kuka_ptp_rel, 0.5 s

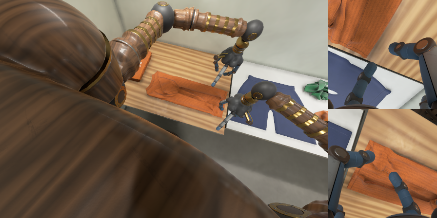R joints 51 75 -107 125 69 -85 -14, 519 -163 958, 0 0 -100, -1 100 0, 44, tips 0 -32 179, 146 0 157, 0 32 179, -146 0 158. L joints 23 79 -92 86 80 -87 -24, 728 21 1018, 0 0 -100, -5 100 0, 39, tips 0 30 179, 146 0 158, 0 -29 179, -146 0 158. Torso joints 440. Base. Head 38 70. Camera 81 32 1656, 26 21 -94, 61 -79 0

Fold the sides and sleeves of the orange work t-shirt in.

R: PTP_REL {A1 0.80, A2 -0.62, A3 -0.73, A4 -1.17, A5 -0.91, A6 1.33, A7 -1.63}
R: GRIP(46.3)
L: PTP_REL {A1 -3.26, A2 -0.89, A3 -0.01, A4 -3.49, A5 -0.53, A6 0.14, A7 -0.09}
L: GRIP(45.3)
L: SET_thumb({thumb_x 0.0, thumb_y 2.9, thumb_z 0.0})
L: SET_middle({middle_x 0.0, middle_y -2.4, middle_z 0.0})
SET_base({forward 0.0, left 0.1, turn_left -0.05})
